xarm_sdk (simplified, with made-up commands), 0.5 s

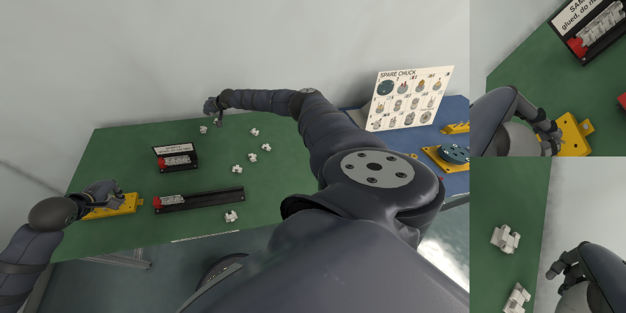R 711 -403 63, 28 -41 -87, 82 57 0, 33, tips 14 14 125, 15 80 126, 7 44 74, -10 40 66, -21 39 60. L 530 117 90, 4 3 -100, -87 50 -2, 0, tips 15 -39 125, 24 -51 126, 7 -55 126, -10 -41 59, -21 -41 53. Base. Head -39 54. Camera 108 -46 650, 46 -37 -81, -63 -78 0
right.set_servo_cartesian([711.2, -402.9, 63.3, -179.9, 29.7, 124.7])
right.set_gripper_position(293)
right.move_thumb(14.5, 13.7, 124.5)
right.move_index(14.8, 80.1, 125.5)
right.move_middle(6.6, 43.5, 73.9)
right.move_ring(-9.8, 40.2, 66.0)
right.move_little(-21.5, 39.1, 59.6)
left.set_servo_cartesian([530.2, 117.3, 90.2, -178.9, 2.5, -119.7])
left.set_gripper_position(0)
left.move_thumb(15.4, -39.3, 124.7)
left.move_index(24.2, -50.7, 125.9)
left.move_middle(6.5, -54.5, 125.9)
left.move_ring(-9.6, -41.1, 59.3)
left.move_little(-21.2, -40.6, 53.4)
base.move(0.0, 0.0, 0.0)
head.move(-38.8, 53.6)

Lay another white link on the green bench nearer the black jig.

right.set_servo_cartesian([713.0, -405.7, 39.9, -180.1, 30.2, 124.1])
right.set_gripper_position(296)
right.move_thumb(14.6, 13.4, 124.5)
right.move_index(14.8, 80.3, 125.6)
right.move_middle(5.8, 44.0, 73.5)
right.move_ring(-9.9, 40.0, 65.2)
right.move_little(-20.8, 39.2, 59.1)
left.set_servo_cartesian([529.6, 117.2, 90.4, -178.9, 2.5, -119.7])
left.move_thumb(16.1, -46.4, 122.5)
left.move_index(23.2, -48.0, 125.3)
left.move_middle(6.5, -50.3, 124.1)
left.move_ring(-9.6, -41.2, 59.2)
left.move_little(-21.0, -40.7, 53.3)
head.move(-38.7, 53.6)
